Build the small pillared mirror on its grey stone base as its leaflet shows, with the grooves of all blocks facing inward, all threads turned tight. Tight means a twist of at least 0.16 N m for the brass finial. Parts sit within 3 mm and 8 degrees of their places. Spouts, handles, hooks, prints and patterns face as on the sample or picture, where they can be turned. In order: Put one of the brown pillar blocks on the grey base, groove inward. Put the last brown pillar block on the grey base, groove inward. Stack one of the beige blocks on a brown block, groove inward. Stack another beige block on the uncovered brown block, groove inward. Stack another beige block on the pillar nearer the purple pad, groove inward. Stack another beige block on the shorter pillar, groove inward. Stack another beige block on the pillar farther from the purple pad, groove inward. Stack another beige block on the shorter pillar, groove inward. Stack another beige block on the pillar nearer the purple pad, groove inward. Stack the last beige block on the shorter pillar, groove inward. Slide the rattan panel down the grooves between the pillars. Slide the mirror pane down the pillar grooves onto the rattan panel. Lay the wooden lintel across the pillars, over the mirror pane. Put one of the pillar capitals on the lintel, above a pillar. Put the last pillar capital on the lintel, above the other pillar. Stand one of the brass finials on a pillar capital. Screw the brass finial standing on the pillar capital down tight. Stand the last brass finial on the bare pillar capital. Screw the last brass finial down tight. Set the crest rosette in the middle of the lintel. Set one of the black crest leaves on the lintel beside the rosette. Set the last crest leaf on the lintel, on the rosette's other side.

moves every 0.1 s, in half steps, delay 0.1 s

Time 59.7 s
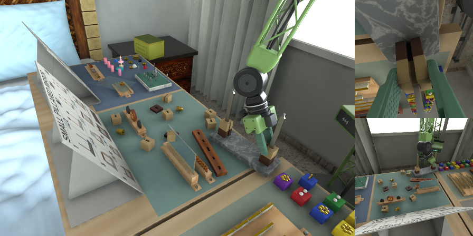C536 R587630383535586462574500567038e610470414

hold
hold
hold
R496490504
R492478510
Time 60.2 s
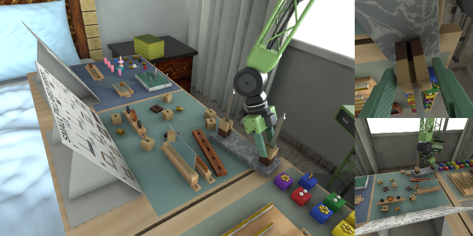C536 R586630383535586462574500567049e611470414

R486464518
R482456526
R493460546
R503472568
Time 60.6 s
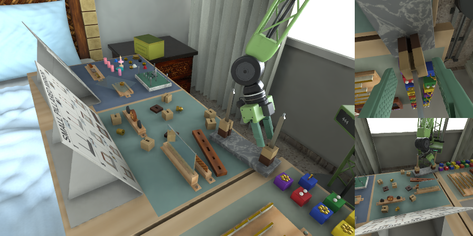C536 R584621390535586462574500567049e616465419

R513488586500502500500
R523502594500504500500
R529510598500504500500
R527514598502504500500
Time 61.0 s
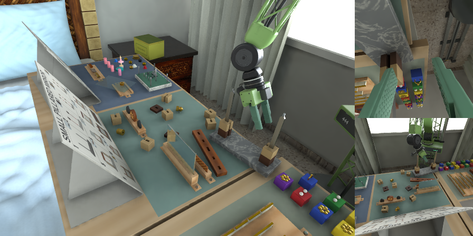C536 R588621410533586461576500565049e618463433

R519516598502504500500
R503518598500504500500
R479518592500504500500
R453520583502504500500
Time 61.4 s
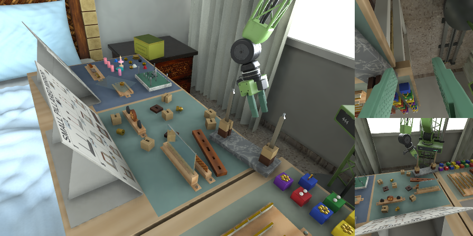C536 R589624431532586459578501562049e616465448

R429520563502504500500
R413518547502506500500
R404516533
R402516527500504500500
